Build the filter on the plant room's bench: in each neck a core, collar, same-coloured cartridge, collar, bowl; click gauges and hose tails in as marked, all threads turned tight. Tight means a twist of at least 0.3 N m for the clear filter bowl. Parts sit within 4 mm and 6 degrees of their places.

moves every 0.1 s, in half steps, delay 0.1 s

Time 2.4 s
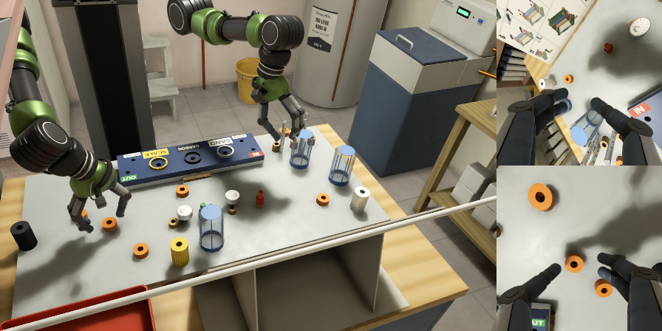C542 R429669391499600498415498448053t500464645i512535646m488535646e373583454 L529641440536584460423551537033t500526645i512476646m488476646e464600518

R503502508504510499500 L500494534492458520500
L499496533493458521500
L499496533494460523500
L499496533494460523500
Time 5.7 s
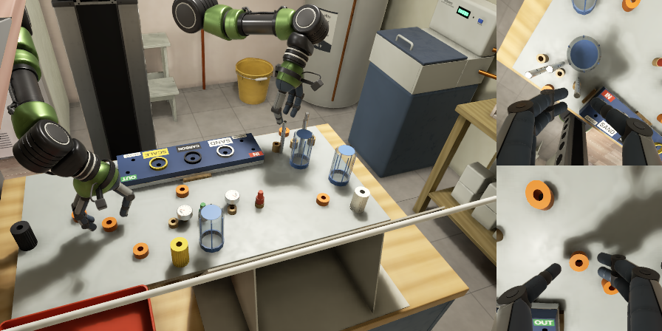C542 R430670393500600500412500453053t500464645i512535646m488535646e373583454 L532646467500600500443500418033t500526645i512476646m488476646e467600524

hold
hold
hold
L499500501
L500508500t500495500i500504500m500504500
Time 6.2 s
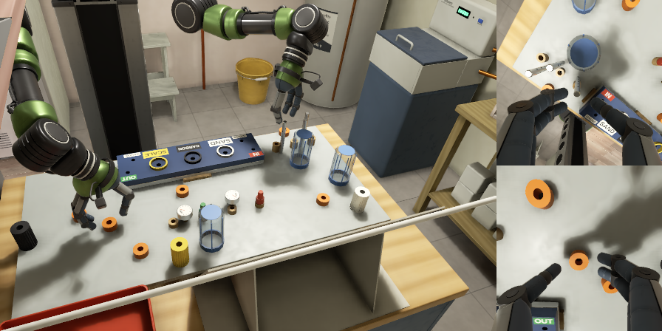C542 R429670393500600500412500453053t500464645i512535646m488535646e373583455 L531646467500600500443500418033t500526645i512476646m488476646e467600524

L500520500
L500536500i500504500m500504500
L497550500t500495500i500504500m500504500
L497554500i500504500m500504500
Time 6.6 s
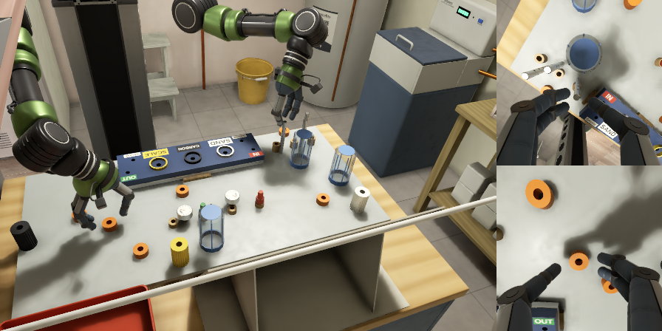C542 R429670393500600500412500453053t500464645i512535646m488535646e373583455 L532649467500600500443500418025t500521645i512479646m488479646e467600524

L497552500500502497500t500495500i500504500m500504500
L499542501t500495500i500504500m500504500
L497530503t500495500i500504500m500504500
Lt500495500i500504500m500504500
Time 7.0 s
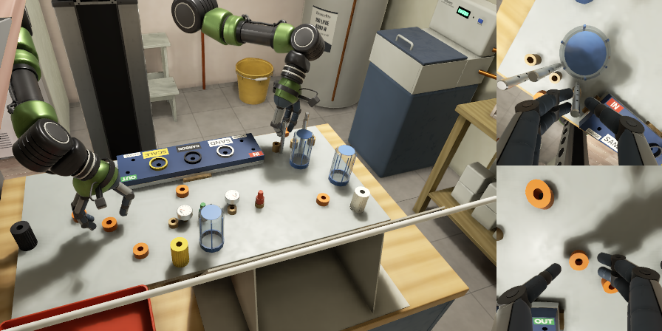C542 R429670393500600500412500453053t500464645i512535646m488535646e373583455 L532658467500600500442500418015t500516645i512483646m488483646e466600524

Lt500495500i500504500m500504500
Lt500495500i500504500m500504500
Lt500495500i500504500m500504500
Lt500495500i500504500m500504500
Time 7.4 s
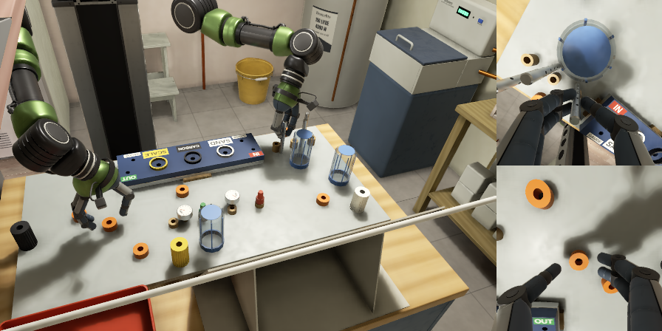C542 R429670393500600500412500453053t500464645i512535646m488535646e373583455 L532660467501600500442500419005t500510645i512488646m488488646e466600524

Lt500501500i500499500m500504500
Lt500501500i500499500m500505500
L499494501m500505500
L499484501t500496499i500502500m500501499
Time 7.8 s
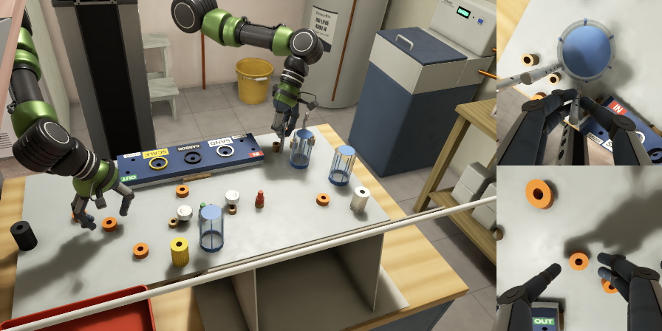C542 R429670393500600500412500453053t500464645i512535646m488535646e373583455 L532660467501600500442500419002t500509646i512489647m488491647e466600524

L497472500t500494498i500504499m500502498
L490450499
L476434493500502500500m500502499
L443436483500506500500
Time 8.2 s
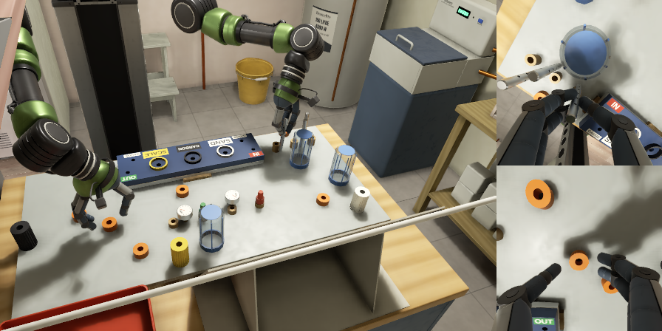C542 R429670393500600500412500453053t500464645i512535646m488535646e373583455 L531656467501600500442500418000t500507645i512489647m488493646e466600524

R496498501 L411452474500510500500
L387472467500514500500
L378486464500516500500
L375494461499518501500
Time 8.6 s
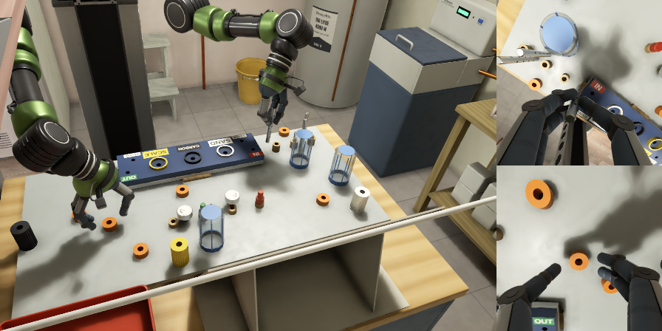C542 R429670393500600500412500453053t500464645i512535646m488535646e372583455 L519647463501600500438501421000t500507645i512489647m488493646e460602527

L375498461500518503500
L375500461500520503500
L377500463499522501500
L377500463499522501500
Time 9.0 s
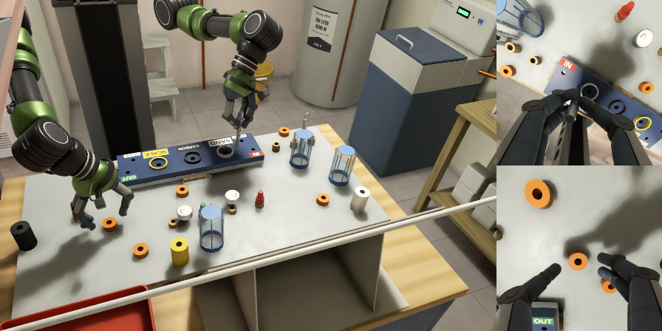C542 R429670393500600500412500453053t500464645i512535646m488535646e372583455 L498647455501600501430501429000t500507645i512489647m488493646e452602531

L375498461499522501500
L375500461499522501500
L375500461499524501500
L380500463499522501500
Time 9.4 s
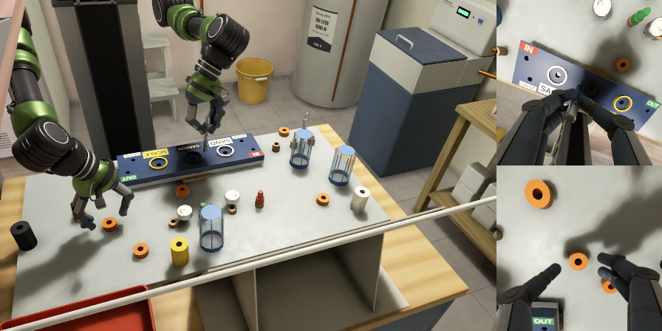C542 R429670393500600500412500453053t500464645i512535646m488535646e373583455 L477647448501600500421501439000t500507645i512489647m488493646e449602535

L384500464499520501500
L398500470499518501500
L414498474499514501500
L439498482499510501500
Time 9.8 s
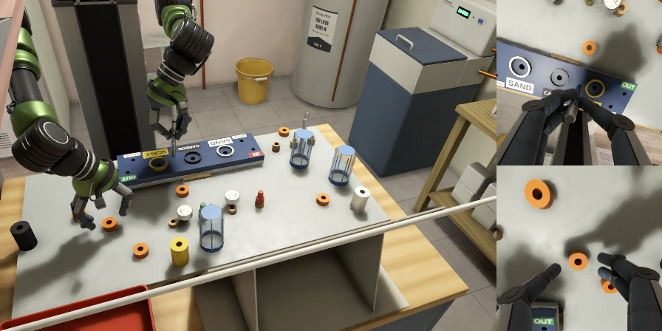C542 R429670393500600500412500453053t500464645i512535646m488535646e373583455 L457647442501600500414501449000t500507645i512489647m488493646e450602534

L459498488
L479500496500504500500
hold
hold
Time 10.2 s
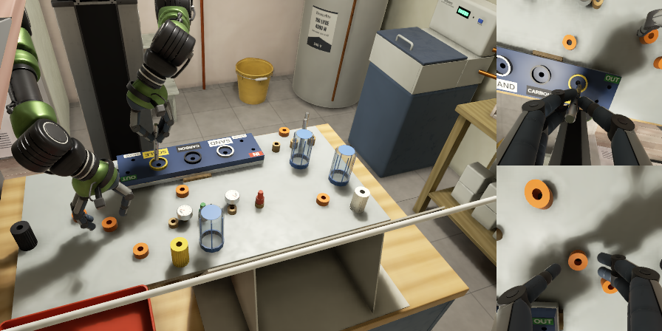C542 R429670393500600500412500453053t500464645i512535646m488535646e372583455 L448647439501600500412501453000t500507645i512489647m488493646e450602532

hold
hold
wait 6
R500510503499502499500t500505500i500495500m500495500 L499500501500500497500
R501520504 L499504501500500492500
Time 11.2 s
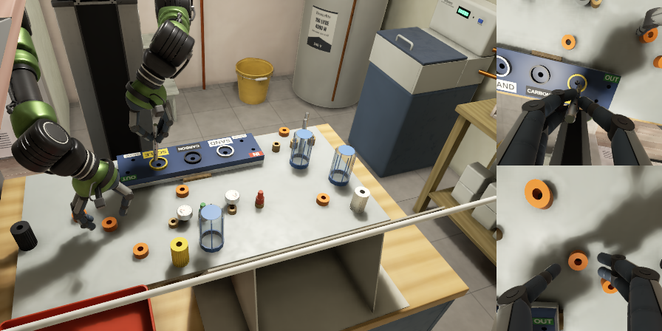C542 R429670393500600500412500453053t500465645i512535647m488535647e372583455 L448647439501600500411501454000t500507645i512489647m488493646e450602532

R501524504t500505500i500495500m500495500 L497508503501500487500
R500520503t500505500i500495500m500495500 L494510503501500484500
R499512501t500505500i500495500m500495500 L496512501501500487500
Rt500505500i500495500m500495500 L499514501
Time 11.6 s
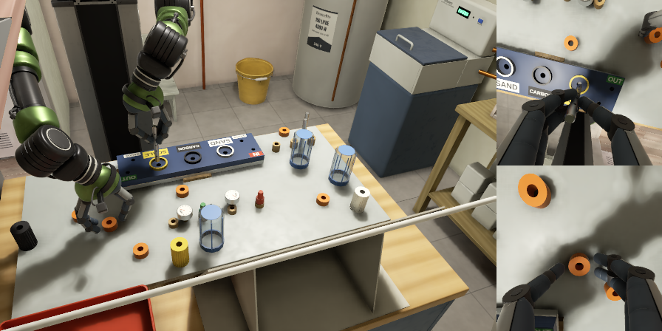C542 R429674393500600500411500454040t500471646i512528647m488528647e373582453 L448649439508600501412507454000t500507645i512489647m488493646e450602532

Rt500505500i500495500m500495500 L500516503
Rt500505500i500495500m500495500 L499516501
Rt500505500i500495500m500495500 L497518503
Rt500505500i500495500m500495500 L499520501
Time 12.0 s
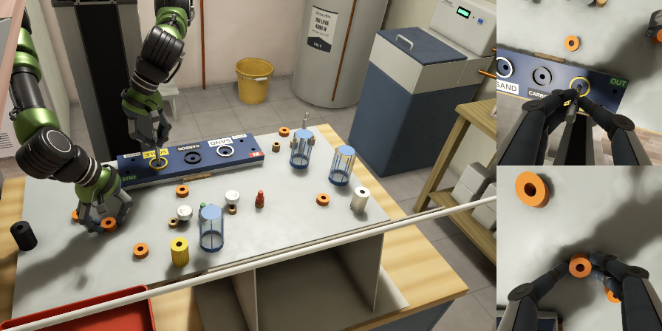C542 R429675393500600500411500454028t500477645i512523647m488523647e374582453 L448652439510599501412509454000t500507645i512489647m488493646e450602533

Rt500501500i500495500m500499500 L499522501
Rt500502500i500499500m500499500 L499522501
Rt500505498i500498499m500497499 L499516501
hold
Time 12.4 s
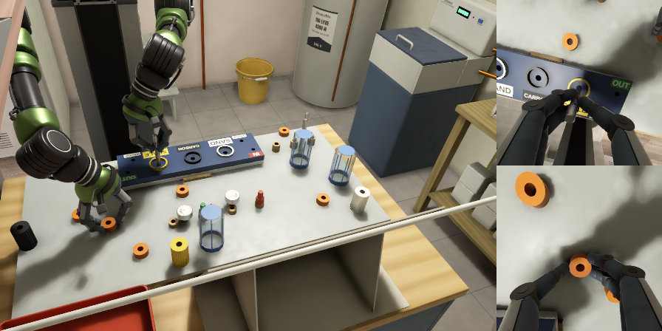C542 R429674393500600500411500454026t500478646i512520647m488522647e374582453 L448656439510599501412509454000t500507645i512489647m488493646e450602533

Ri500497499m500496499
Rt500504499
hold
Rt500505499i500496499m500495499 Lt500497499i500503499
Rt500508498i500493498m500492498 L500502503t500503499i500499499m500496500
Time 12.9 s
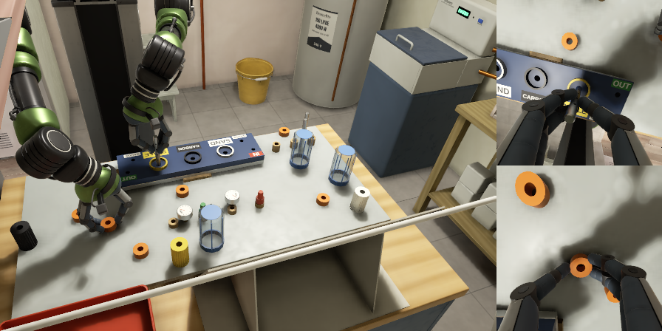C542 R429675393500600500411500454025t500479645i512521647m488522647e374582453 L448656439510599501412509454000t500507645i512489647m488493646e450602533

L500506503t500512500i500492500m500488501
Rt500509497 L500510503t500518500i500487500m500483501
L500512503t500516501i500487500m500484501
Ri500493498 L501508501i500492500
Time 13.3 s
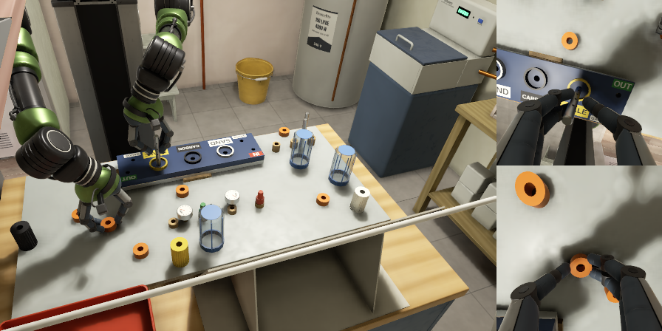C542 R429675393500600500411500454024t500480645i512520647m488521647e374582453 L448657439510599501412509454016t500517645i512482647m488484646e450602533

Rm500492497 L503502503t500504500i500497500m500496500
L503490503
R500494503 L500474503
R500484503 L500446503
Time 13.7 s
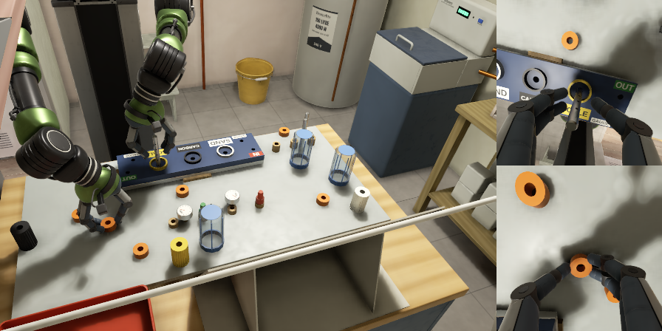C542 R429675393500600500411500454023t500480645i512520647m488521647e374582453 L449658439510600501412509454034t500526646i512475647m488475647e450602533

R500470506 L501420504500498500500
R504450521 L516400507500492500500
R513430541 L533394515500484500500
R523418568 L558414524499472501500
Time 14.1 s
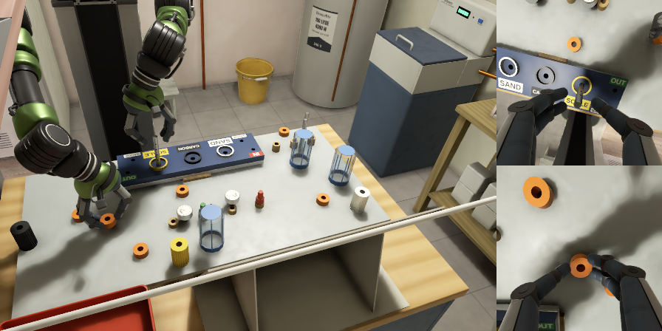C542 R430670394500600500411500454023t500480645i512520647m488521646e372584456 L450647440510600501412509453034t500526645i512475647m488475647e450602533

R529414588 L577440533500462503500
R536420603500498500500 L588468536500456503500
R539424609 L591484536500454503500
R542430611500496500500 L589496535500454500500
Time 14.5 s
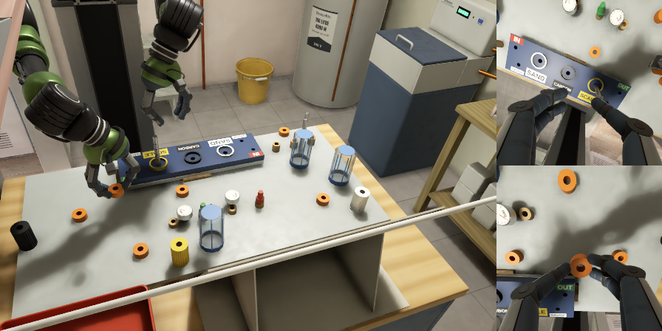C542 R434656407500600499411500454023t500480645i512520647m488521646e368592469 L461635444508600502423507436034t500526645i512475647m488475647e450602535

R540432613 L588502536500454500500
R540436613503496500500 L588504536500454500500
R537440610503496500500 L586506535499454501500
R535452599503494500500 L586508535499454501500
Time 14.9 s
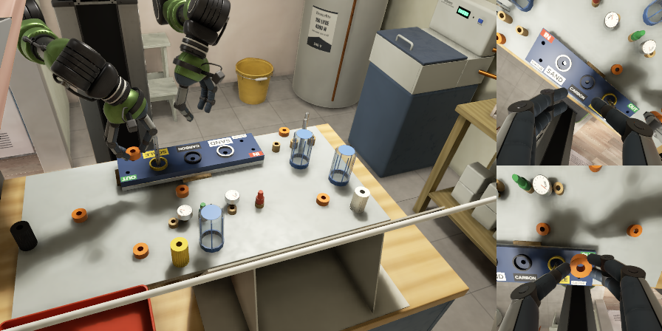C542 R441645426500600499412500452023t500480645i512520647m488521646e366597480 L477634450505600504444506418034t500526645i512475647m488475647e448602538

R529466585 L588508536499454501500
R520486559500496500500 L588508536499454499500
R512500537 L588508536499454499500
R506506517 L588508536499454499500
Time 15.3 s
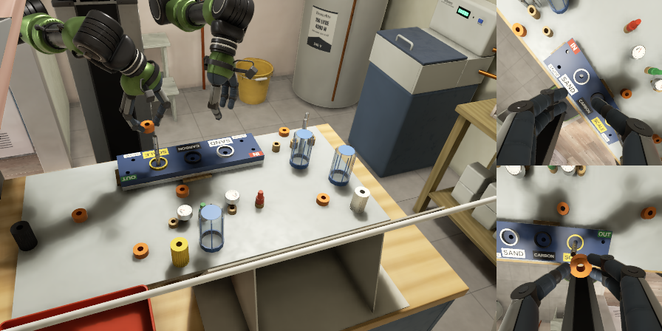C542 R447638441500600500414500449023t500480645i512520647m488521646e365598486 L492636456503600504468505405034t500526645i512475647m488475647e447602538

L588508536497454500500
R497502503 L591508536497454500500
L592508538499454499500
L596506539499454499500
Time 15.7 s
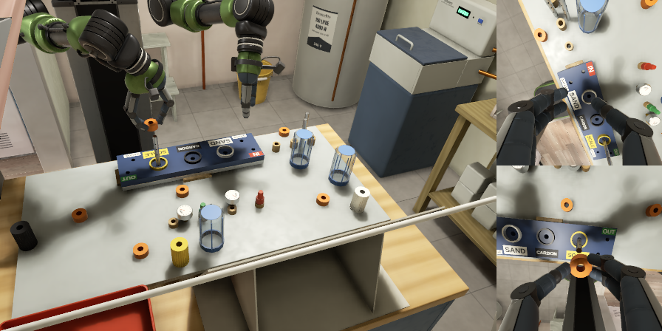C542 R448639443500600499414500449023t500480645i512520647m488521646e365598487 L508638462501600503496503400034t500526645i512475647m488475647e447602536

L598508540499454499500
L599508542497454500500
L601508540497454500500
L602510542499454499500
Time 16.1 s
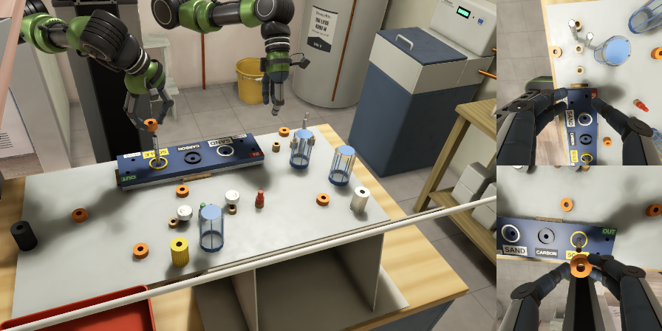C542 R448639443500600499414500449023t500480645i512520647m488521646e365598487 L525639469500600502523502403034t500526645i512475647m488475647e451602533

L602512542499456499500
L591518539499462499500
L575524532499470499500
L548526522499480499500
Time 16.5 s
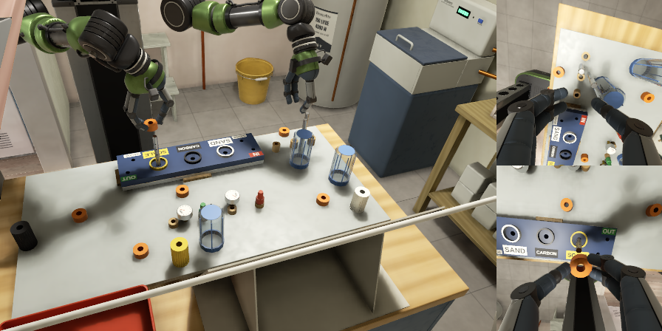C542 R448639443500600499414500449023t500480645i512520647m488521646e365598487 L544642477499600501550501413034t500526645i512475647m488475647e460602529

L527522513
L509514506500496497500
L500506503500498497500
hold
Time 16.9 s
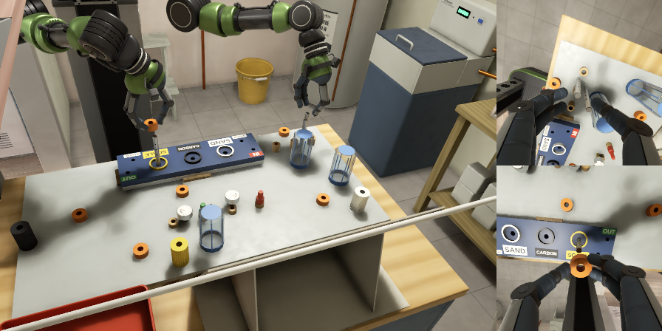C542 R448639443500600499414500449023t500480645i512520647m488521646e365598487 L550646479499600500555501417034t500526645i512475647m488475647e462601528

hold
hold
hold
hold
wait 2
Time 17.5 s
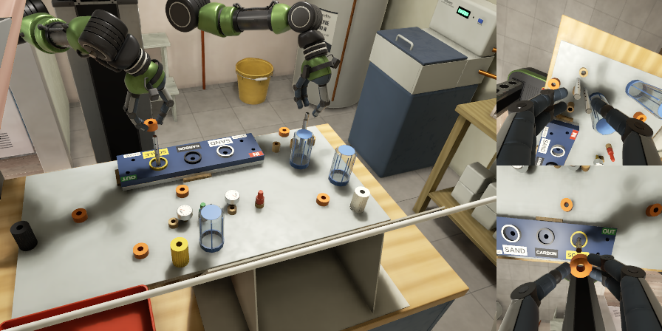C542 R448639443500600499414500449023t500480645i512520647m488521646e365598487 L550646479500600500556500417034t500526645i512475647m488475647e461601528

L496496501
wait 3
R504502493
R508506486497500500500
R513508482
R510510484
